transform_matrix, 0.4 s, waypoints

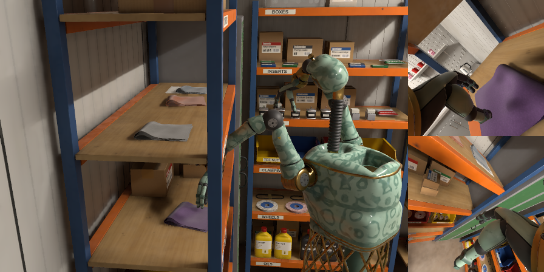R 278 22 1462, 0 0 -100, 100 0 0, 81, tips 13 -10 103, 18 89 104, 3 90 105. L 203 506 1229, -13 26 -96, 54 -79 -29, 52, tips 13 -7 104, 17 -72 105, 4 -71 105. Camera -743 1250 1856, 74 -59 -31, -62 -78 -1
right matrix: 0.000 1.000 -0.002 0.278 1.000 0.000 0.000 0.022 0.000 -0.002 -1.000 1.462; gripper: 0.081; thumb: 0.013 -0.010 0.103; index: 0.018 0.089 0.104; middle: 0.003 0.090 0.105
left matrix: 0.835 0.536 -0.129 0.203 0.549 -0.793 0.262 0.506 0.038 -0.289 -0.956 1.229; gripper: 0.052; thumb: 0.013 -0.007 0.104; index: 0.017 -0.072 0.105; middle: 0.004 -0.071 0.105

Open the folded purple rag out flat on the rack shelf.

right matrix: 0.000 1.000 -0.002 0.278 1.000 0.000 -0.003 0.022 -0.003 -0.002 -1.000 1.462
left matrix: 0.809 0.587 0.031 0.165 0.586 -0.809 0.035 0.539 0.046 -0.010 -0.999 1.215; gripper: 0.044; thumb: 0.013 -0.008 0.104; index: 0.017 -0.069 0.105; middle: 0.004 -0.069 0.105
